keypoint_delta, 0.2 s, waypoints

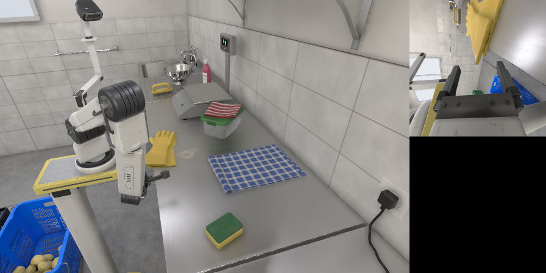R -256 567 706, -4 25 97, 34 91 -22, 68. Camera 1501, -2 52 86, 100 4 0

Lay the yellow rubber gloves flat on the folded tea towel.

R486531518511476497505480511
